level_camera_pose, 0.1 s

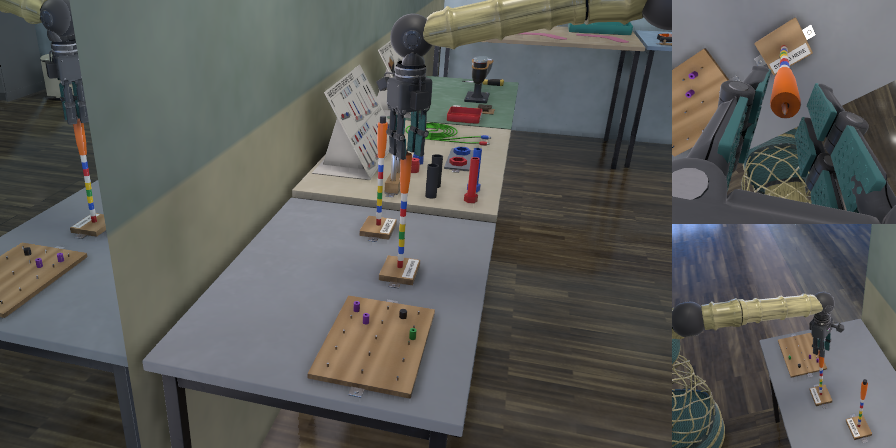R 156 445 1323, 1 100 0, 89 -1 46, 33. Camera 744, 0 43 90, 100 -1 0
R539611581501600500589499546033

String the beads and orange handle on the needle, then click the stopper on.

R538603575501600500589499546033
